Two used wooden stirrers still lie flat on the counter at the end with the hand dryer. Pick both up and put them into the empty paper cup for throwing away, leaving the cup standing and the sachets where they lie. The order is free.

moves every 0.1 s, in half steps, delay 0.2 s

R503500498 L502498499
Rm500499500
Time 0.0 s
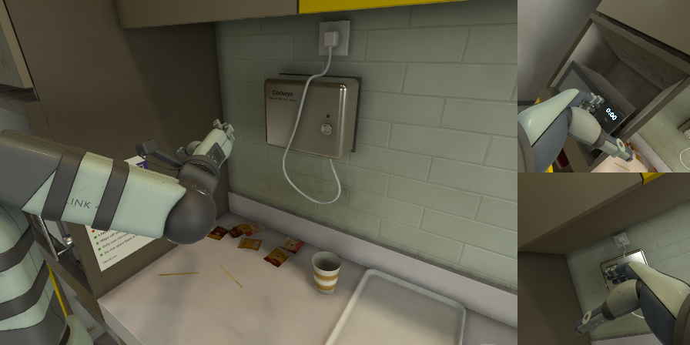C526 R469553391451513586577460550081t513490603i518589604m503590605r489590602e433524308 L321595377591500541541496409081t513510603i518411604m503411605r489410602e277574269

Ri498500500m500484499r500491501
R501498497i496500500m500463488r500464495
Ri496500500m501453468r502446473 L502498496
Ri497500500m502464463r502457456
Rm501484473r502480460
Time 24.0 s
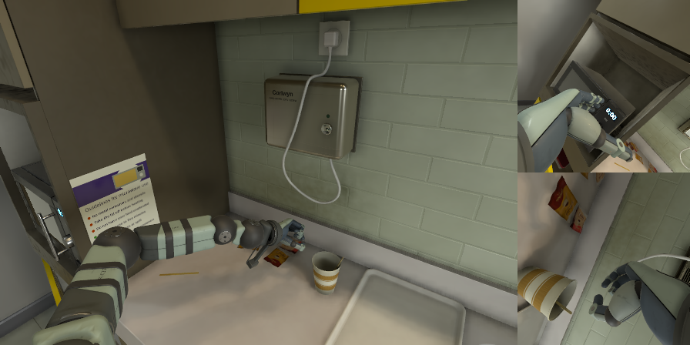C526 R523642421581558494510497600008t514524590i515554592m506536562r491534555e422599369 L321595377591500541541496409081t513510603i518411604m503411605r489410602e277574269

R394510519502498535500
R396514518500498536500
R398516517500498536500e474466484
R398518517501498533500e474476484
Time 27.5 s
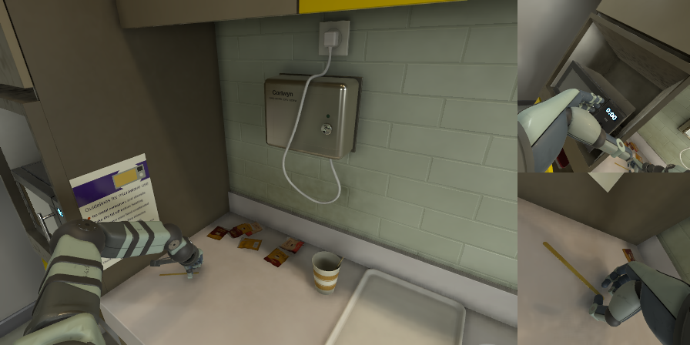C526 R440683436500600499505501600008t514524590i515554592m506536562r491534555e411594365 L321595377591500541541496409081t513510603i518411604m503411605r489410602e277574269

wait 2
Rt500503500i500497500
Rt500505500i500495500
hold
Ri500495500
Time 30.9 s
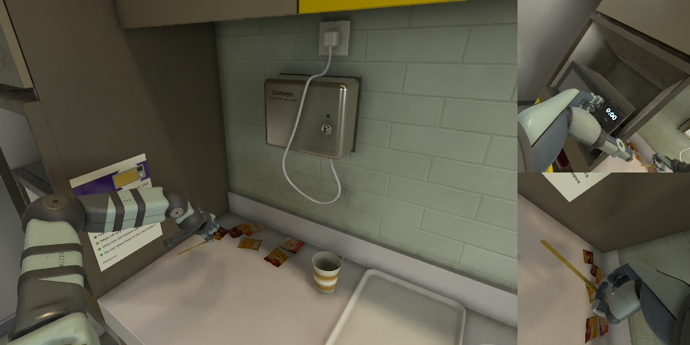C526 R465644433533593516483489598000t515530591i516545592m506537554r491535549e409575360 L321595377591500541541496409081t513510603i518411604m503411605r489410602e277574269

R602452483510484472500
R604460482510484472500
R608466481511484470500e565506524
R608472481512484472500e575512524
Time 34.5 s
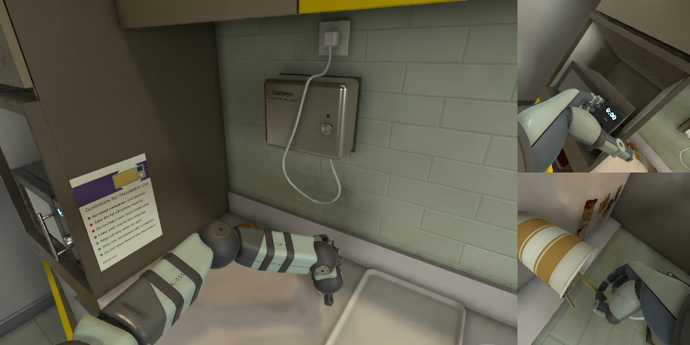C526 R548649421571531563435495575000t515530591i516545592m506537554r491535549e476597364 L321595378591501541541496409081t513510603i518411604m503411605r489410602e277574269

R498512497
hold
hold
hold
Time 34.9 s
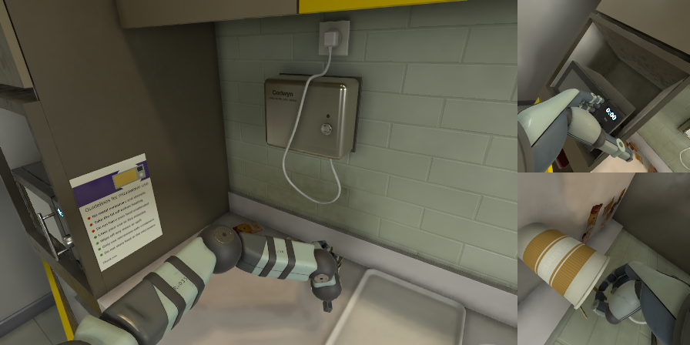C526 R548652421571532563435495575000t515530591i516545592m506537554r491535549e477598363 L321595378591500541541496409081t513510603i518411604m503411605r489410602e277574269

Rt501502499i500498499
Rt500499500i500499500
Ri500501500
Rt500499500
Rt500498500i500503500m500500501r500500501
Rt500495500i499507500m500499504r500499503
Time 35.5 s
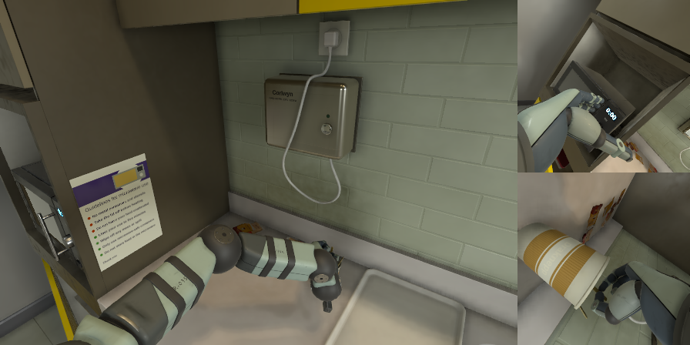C526 R548652421571532563435495575000t515530591i516545592m506537554r491535549e477598363 L321595378591500541541496409081t513510603i518411604m503411605r489410602e277574269

Rt500496500m500499506r500499504
Rt500499500m500500505r500499504
Rm500500504r500500504
Rr500500503
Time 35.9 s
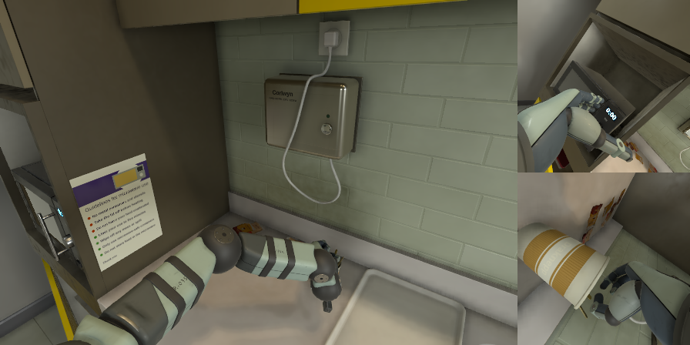C526 R548652421571532563435495575006t515526591i515551592m506536559r491534552e477598363 L321595378591500541541496409081t513510603i518411604m503411605r489410602e277574269

hold
hold
R499480496499500503500t500497500i499503500m500500501
R498462494495500506500t500493501i499507500
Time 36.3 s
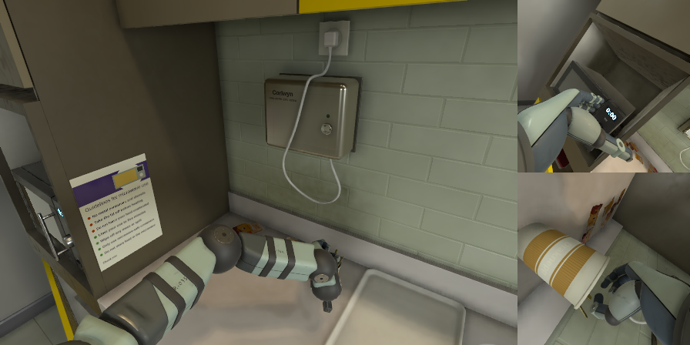C526 R548652421571532563435495575005t514527591i515552592m506536562r491534555e477598363 L321595378591500541541496409081t513510603i518411604m503411605r489410602e277574269

R493450493491500511500t499490500i498509500
R488444489487500513500t499489501i499511499
R480436482484500519500t497488501i499511499
R474432472480500521500t499489503i499511503
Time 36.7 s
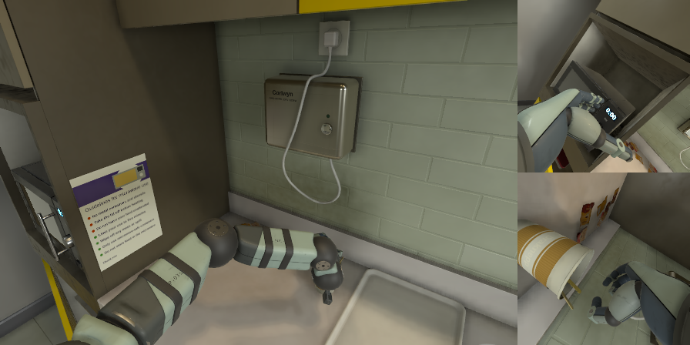C526 R546644420568540561435495576019t514517591i514562592m506536562r491534555e474594364 L321595378591500541541496409081t513510603i518411604m503411605r489410602e277574269

R471440472480500521500t499489506i499510507e493468500
R472450470484500519500t500493505e503452493
R474458472487500516500i500503503e509420482
R475464471489500515500e507412475
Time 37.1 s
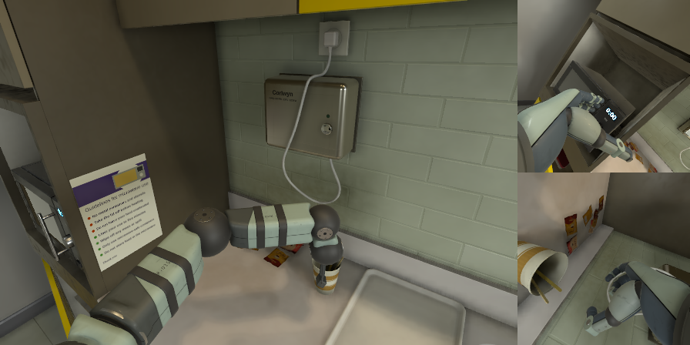C526 R541632414561558554436496577039t512504597i512575598m506536562r491534555e473587364 L321595378591500541541496409081t513510603i518411604m503411605r489410602e277574269

R474470472487498513500e502424474
R476476475489498512500e496446481
R480482482491500508500e495462486
R489490491496500505500e495480493
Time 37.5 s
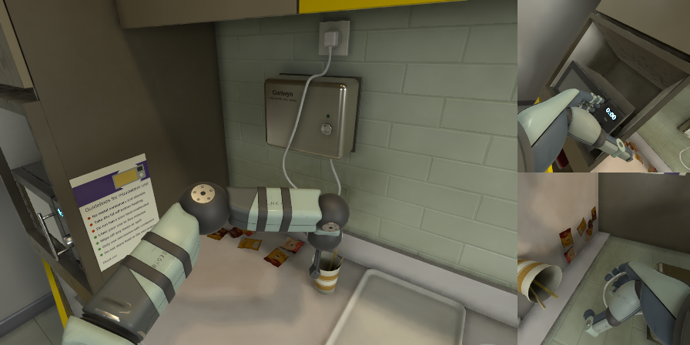C526 R535627409555568549436496577040t512503598i512575598m506536562r491534555e474571359 L321595377591500541541496409081t513510603i518411604m503411605r489410602e277574269

R497496495
hold
hold
hold
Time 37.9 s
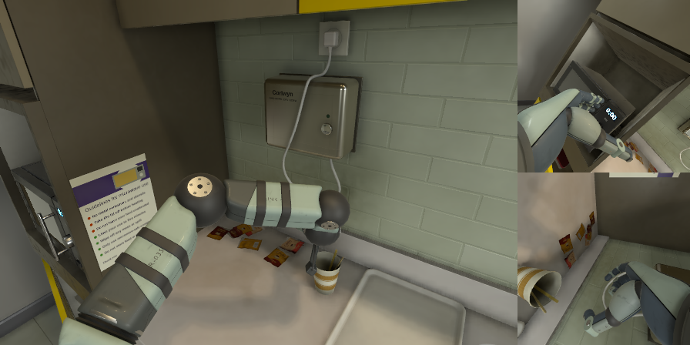C526 R534626408553570548436496577040t513503598i512575598m506536562r491534555e474568358 L321595378591500541541496409081t513510603i518411604m503411605r489410602e277574269

hold
hold
hold
hold
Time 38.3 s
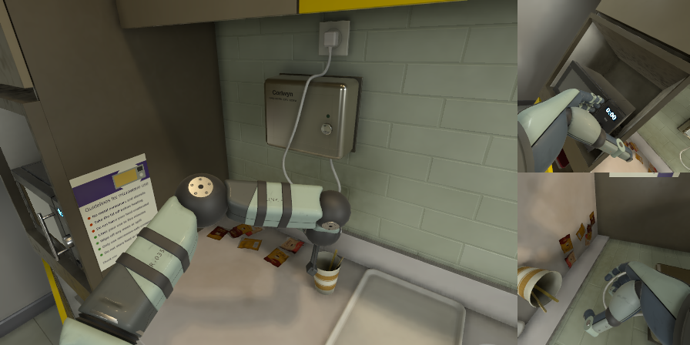C526 R534626408553570548436496577040t513503598i512575598m506536562r491534555e474568358 L321595378591500541541496409081t513510603i518411604m503411605r489410602e277574269

hold
hold
hold
hold
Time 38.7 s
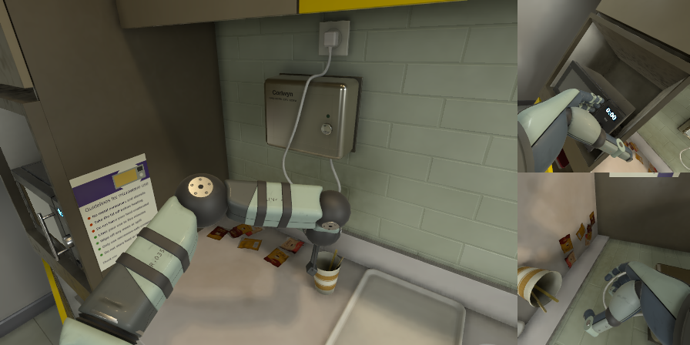C526 R534626408553570548436496577040t513503598i512575598m506536562r491534555e474568358 L321595378591500541541496409081t513510603i518411604m503411605r489410602e277574269

done
